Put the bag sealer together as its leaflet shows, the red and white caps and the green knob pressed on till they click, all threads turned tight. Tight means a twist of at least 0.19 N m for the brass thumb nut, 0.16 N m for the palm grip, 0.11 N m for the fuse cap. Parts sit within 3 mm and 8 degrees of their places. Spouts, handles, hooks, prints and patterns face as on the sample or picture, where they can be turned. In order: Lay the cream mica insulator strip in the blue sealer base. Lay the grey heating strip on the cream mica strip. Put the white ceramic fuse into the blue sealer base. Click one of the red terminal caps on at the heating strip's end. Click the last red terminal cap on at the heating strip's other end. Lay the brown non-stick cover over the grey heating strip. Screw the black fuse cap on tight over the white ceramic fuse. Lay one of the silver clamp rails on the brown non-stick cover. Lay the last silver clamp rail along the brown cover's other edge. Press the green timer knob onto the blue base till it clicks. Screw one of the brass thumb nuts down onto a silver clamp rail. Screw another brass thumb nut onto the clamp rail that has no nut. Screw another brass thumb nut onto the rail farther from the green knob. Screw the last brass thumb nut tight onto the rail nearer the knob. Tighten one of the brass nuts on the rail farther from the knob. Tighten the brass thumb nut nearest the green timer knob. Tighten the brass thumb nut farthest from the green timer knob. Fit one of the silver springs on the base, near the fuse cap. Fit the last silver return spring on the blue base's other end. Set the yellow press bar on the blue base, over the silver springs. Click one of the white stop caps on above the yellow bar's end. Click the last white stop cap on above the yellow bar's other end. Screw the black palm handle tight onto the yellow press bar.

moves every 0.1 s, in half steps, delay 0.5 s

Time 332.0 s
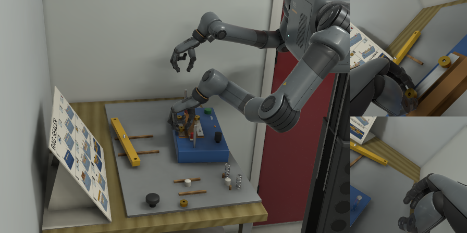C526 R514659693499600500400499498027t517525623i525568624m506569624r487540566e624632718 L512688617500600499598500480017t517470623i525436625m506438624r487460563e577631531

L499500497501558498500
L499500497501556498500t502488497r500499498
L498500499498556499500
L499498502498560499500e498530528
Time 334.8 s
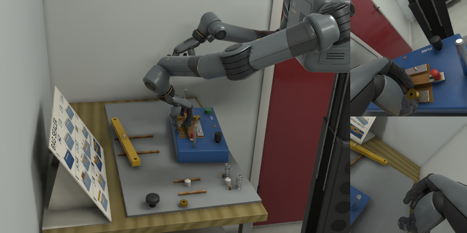C526 R514659693499600500400499498027t517525623i525568624m506569624r487540566e624632718 L512688618498600499426498433023t517473623i525433625m506435624r486457556e551604545

L504502502502430501500r500501505
L504502502502432501500r500501504
L504500502502430501500
L502500501502416501500r500500501
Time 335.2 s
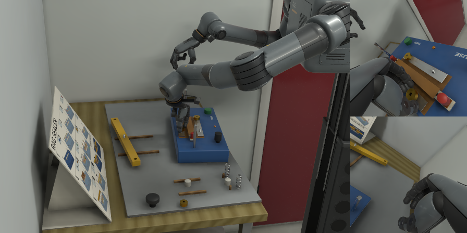C526 R514659693499600500400499498027t517525623i525568624m506569624r487540566e624632718 L512687617499600498482498402027t517475623i526431625m506432624r487458559e554601530

L500502500501402503500
L500502500499396502500
L498500499499396502500
L498502499498396504500
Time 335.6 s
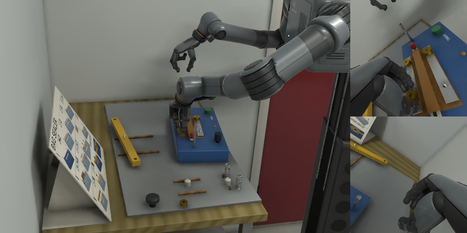C526 R514659693499600500400499498027t517525623i525568624m506569624r487540566e624632718 L512687617500600499534499406027t517475623i526431625m506432624r487459565e561606523

L500504500497394501500e526554593
L500504500497394501500
L499504502497396501500e500522606
L500502500497396501500
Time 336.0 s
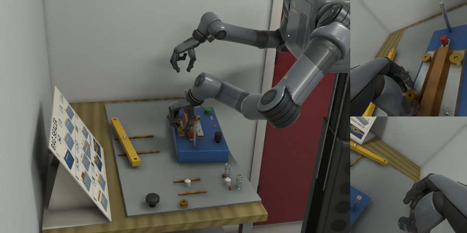C526 R514659693499600500400499498027t517525623i525568624m506569624r487540566e624632718 L513687617501600500587499450027t517475623i526431625m506432624r487459566e575627526

L500502500497404501500
L504502502498440499500e496496566
hold
L502500496498496499500
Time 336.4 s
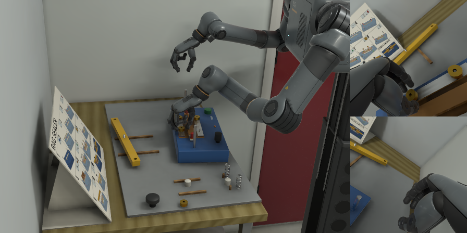C526 R514659693499600500400499498027t517525623i525568624m506569624r487540566e624632718 L512688617501600501593499536027t517475623i526431625m506432624r487459566e582640550

L502500496
Lt500497500i500504500m500503500
L500500500500502500500t500495500i499506500m500505500
L500500500500504500500i499506500
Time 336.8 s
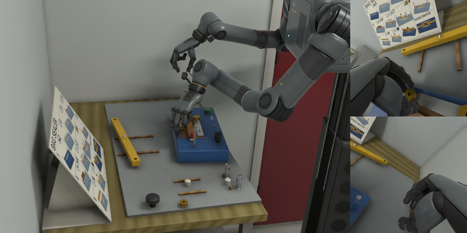C526 R514659693499600500400499498027t517525623i525568624m506569624r487540566e624632718 L512688618500600501561499579027t517475623i526431625m506432624r487459566e582640564

L501502498500504500500t500496500m500504500
L501502498500512500500i500503499m500500499
L501500498500548500500t501494498i500505498m500502499r500500498
L500500500500584500500t501491497i500506498m500503498r500500497
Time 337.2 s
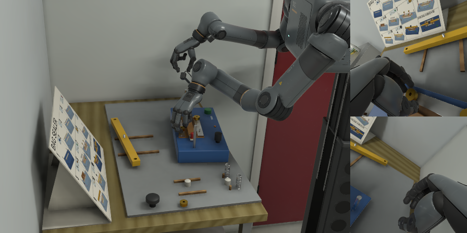C526 R514659693499600500400499498027t517525623i525568624m506569624r487540566e624632718 L512688617500600501559499580026t517475623i525432625m506432624r487459566e581640565

L501500498500600500500t500490497e492486391
L501500498500604500500t500490497i500506498m500504499r500500497
L501500498500604500500t500489497i499507498m500505499r500500497
L501500498501604498500e479448405
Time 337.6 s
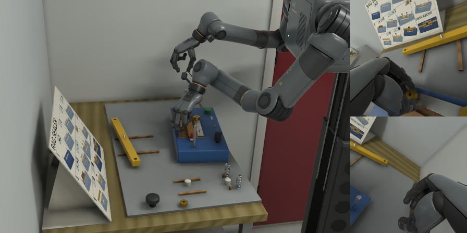C526 R514659693499600500400499498027t517525623i525568624m506569624r487540566e624632718 L512688617500600500564500577019t517471624i525435625m506437624r487459566e582640563

L501500498501604498500r500500497
L501500498501604498500e455422434
L501500498501602498500
L501500498501598498500r500499498
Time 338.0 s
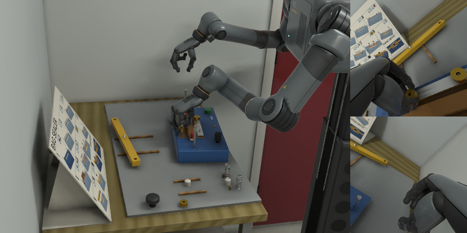C526 R514659693499600500400499498027t517525623i525568624m506569624r487540566e624632718 L512688617500600500598500518016t518470623i525436625m506437624r487459563e580638542

L501500498501586498500
L501500498501570498500
L499500497501564498500r500499498
L497500497500562500500
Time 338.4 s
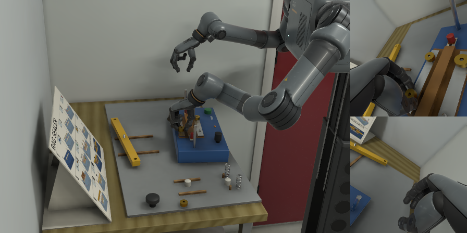C526 R514659693499600500400499498027t517525623i525568624m506569624r487540566e624632718 L512688617500600498582499443016t517469623i525437624m506437624r487459560e573624524

L498500499498562499500t500491497m500504498r500499499
L498500499499564497500t500490497m500505498e494530537
L498500499501574498500
L498500499500590500500t500489497
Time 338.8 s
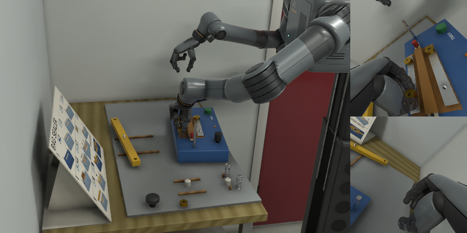C526 R514659693499600500400499498027t517525623i525568624m506569624r487540566e624632718 L512688617499600499531499405016t517469623i525437624m506437624r487458558e559604523

L500500500498600499500
L500498500498604499500
L499500502498604499500
L499500502498604499500e493492626
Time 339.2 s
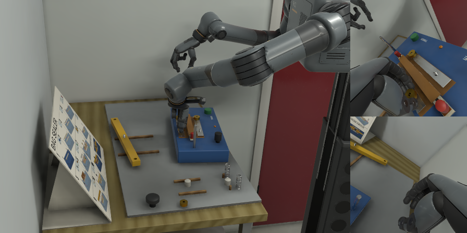C526 R515659693499600500400499498027t517525623i525568624m506569624r487540566e624632718 L512688617498600499484499401016t517470623i525437624m506438624r486457556e553600531

L500498500498584499500
L502498501497544501500
L502498501
hold
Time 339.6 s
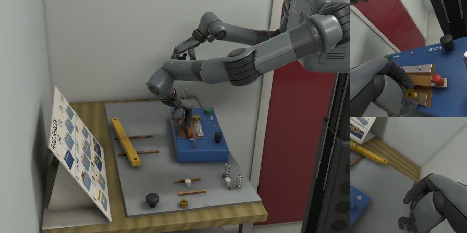C526 R514659693499600500400499498027t517525623i525568624m506569624r487540566e624632718 L512688617498600501422499437016t517470623i525437624m506437624r486457556e550604549

L502498501498500499500
Lt500493498i500504499m500502499
hold
L500498500500498500500t500496499i500502499m500501499
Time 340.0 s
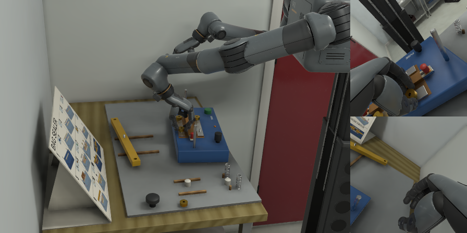C526 R514659693499600500400499498027t517525623i525568624m506569624r487540566e624632718 L512688617499600501400499490016t517470623i525437624m506438624r486457556e549603568

L500494500499494502500t500499500i500501500m500501500
L502494501499474502500t500501500i500499500m500499500
L502496501500436500500t500501500i500499500m500499500
L500498500502406501500t500502500i500498500m500498500e500502393
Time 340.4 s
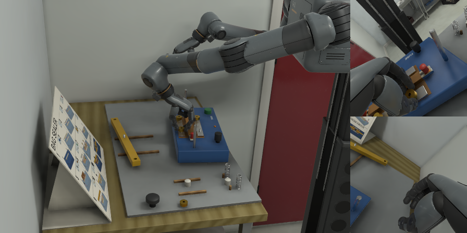C526 R514659693499600500400499498027t517525623i525568624m506569624r487540566e624632718 L512688617499600500400499491016t517470623i525437624m506438624r486457556e550603569

L502498496502398501500t500502500i500498500m500497500
L502500495502396501500e517496385
L501500498502396501500i500498500m500498500r500501502
L502500501502404501500m500498500r500501505
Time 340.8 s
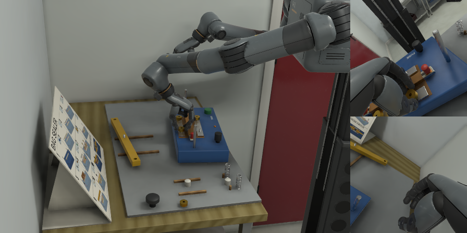C526 R514659693499600500400499498027t517525623i525568624m506569624r487540566e624632718 L512688617498600500402498482019t517472623i525436625m506437624r486457556e549603566

L502500501502416501500i500499500r500501505e519478434
L502500501502426501500i500499500r500501505
L502500501502432501500t500501500m500499501r500501505e525510459
L502502501502434501500r500501504
